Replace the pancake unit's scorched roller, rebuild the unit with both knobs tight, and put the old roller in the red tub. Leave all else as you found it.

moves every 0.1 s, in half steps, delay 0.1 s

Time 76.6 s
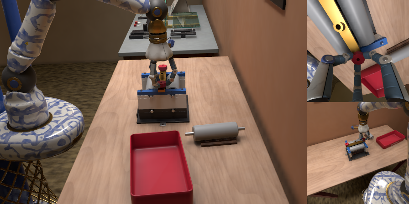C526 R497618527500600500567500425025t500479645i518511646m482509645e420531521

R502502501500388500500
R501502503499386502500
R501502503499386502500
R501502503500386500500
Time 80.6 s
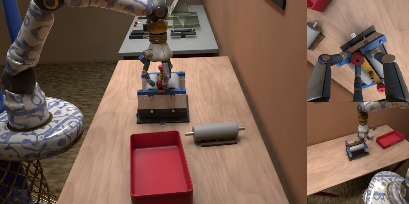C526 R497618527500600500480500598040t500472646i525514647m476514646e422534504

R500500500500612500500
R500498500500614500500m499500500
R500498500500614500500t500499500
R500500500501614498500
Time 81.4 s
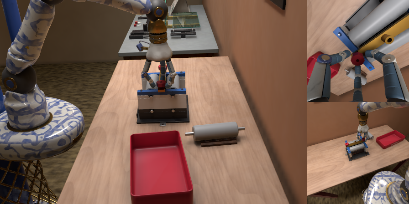C526 R497619527500600500599500512042t500471646i525514647m475514646e421531514

R500498500503614499500
R500498500501614498500
R500500500500614500500
R500500500500614500500
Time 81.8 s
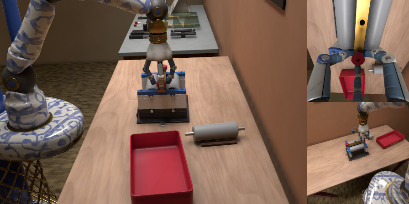C526 R497618527500600500576500435042t500471646i525514647m475514646e420531518

R500500500500614500500
R499500502500614500500
R500500500500614500500
R500500500500614500500
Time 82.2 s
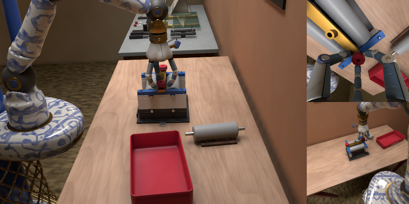C526 R497619527500600500504500400042t500471646i525514647m475514646e420531521

R500498500501614498500
R500498500501614498500
R498500499500614500500
R500500500500614500500
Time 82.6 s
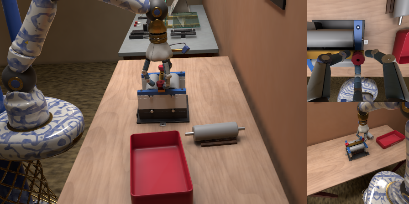C526 R497618527500600500428500430042t500471646i525514647m475514646e420531525

R500500500500610500500
R500500500500588500500
R498500499500562500500e500502519
R500500500500532500500
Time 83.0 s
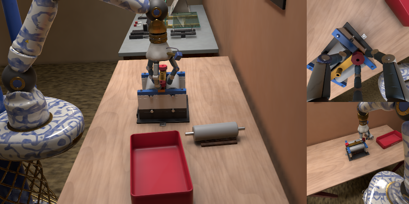C526 R497618527500600500401500487042t500471646i525514647m475514646e420531528

hold
hold
R498500499500500500500
hold
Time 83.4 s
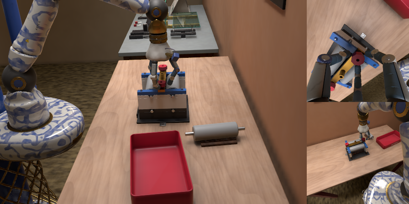C526 R497619527500600500400500492042t500471646i525514647m475514646e420531529

R500498500
Rt500502500i497498499m502499500
R500498500500496500500t500504500i495497499m504498500
R500498500500494500500
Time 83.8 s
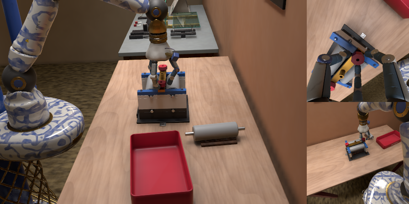C526 R497618527500600500400500491038t500473646i523513646m476514646e420531529

R500498500500494500500t500504500i496498500m504498500
R500500500500494500500t500504500i496498500m504498500
R500500500500490500500t500504500i499500500m504498500
R500500500500484500500t500499500i501501500m504498500
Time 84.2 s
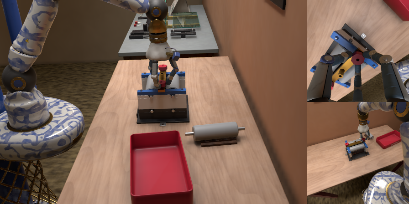C526 R497618527500600500401500486031t500476647i520512647m480512647e420531529

R500500500500470500500t500506497i491495496m508495496
R498500499500454500500t500519491i476485486m523487486
R498498499498426499500t500524488i470482480m529484480
R500498500498402499500
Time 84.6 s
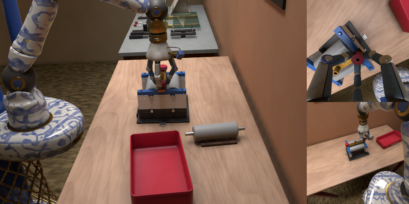C526 R497618527500600500412500453026t500478646i518511646m481509646e419531528

R500498500499392502500t500526486i468481477m532484477
R500496500499388502500t500528484i465479473m535483474
R500496500500388500500t500530481i463477468m538481469
R500496500500388500500i463476468
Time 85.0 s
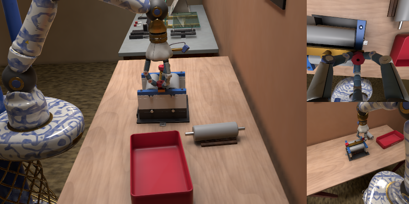C526 R497618527500600500472500404025t500479645i518512646m482509646e420531524

R500496500500388500500t500529482
R500496500500388500500
R500496500500388500500
R500496500499388502500
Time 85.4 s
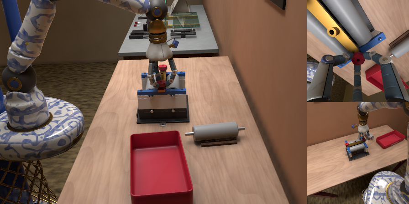C526 R497618527500600500550500414025t500480645i518512646m482509646e420531521

R500494500499388502500i463475468m539482469
R500494500500388500500
R500494500500390500500
R499494502499388502500
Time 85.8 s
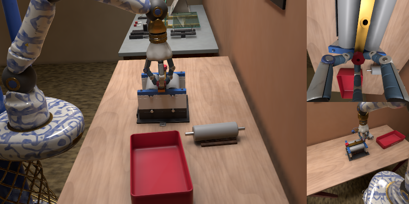C526 R497618527501600500597500476025t500480645i518512646m482509646e420531518

R499494502499388502500
R499494502500388500500
R499494502500386500500
R499494502499388502500
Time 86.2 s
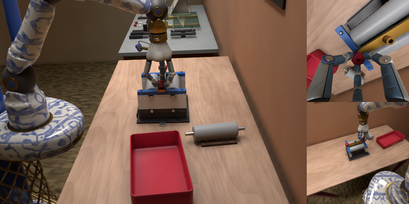C526 R498618527500600500584499555025t500480645i518512646m482509646e420531514

R499494502499388502500m539483469
R499494502499388502500
R497494501500388500500
R497494501500388500500
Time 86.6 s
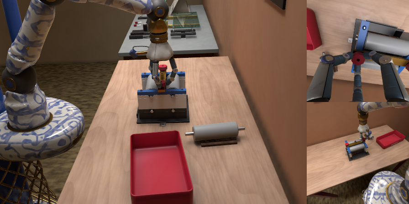C526 R498618527500600500518500598025t500480645i518512646m482509646e421532510

R497492501498388499500
R497492501498388499500
R497492501500388500500
R497492501499388502500
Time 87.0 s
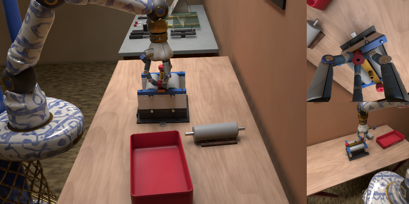C526 R498618527500600500441500580025t500479645i518512646m482509646e422534506

R497492501498390499500i463475467m539484469
R496492499498388499500
R497492498500388500500
R497492498500392500500
